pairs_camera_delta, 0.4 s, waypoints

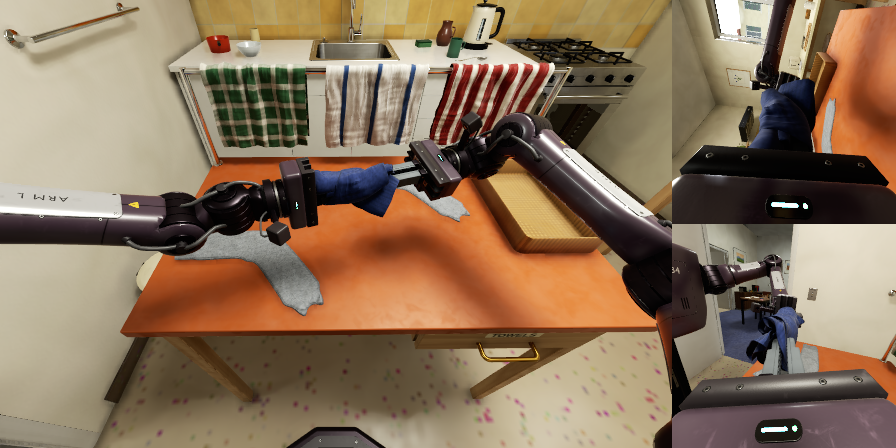R 86 -81 470, -95 23 -21, -31 -80 52, 8. L 32 -68 457, 95 -21 22, 0 72 70, 12. Base. Head 0 46. Camera 1355, 0 -69 -72

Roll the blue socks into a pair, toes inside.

R: position x=+1 y=+0 z=+0 rotation rx=+0.0 ry=+0.1 rz=+0.0 grip=-3 | L: position x=+0 y=+0 z=+0 rotation rx=-0.1 ry=+0.0 rz=+0.1 grip=-3 | base forward=+0 left=+0 turn_left=+0.0
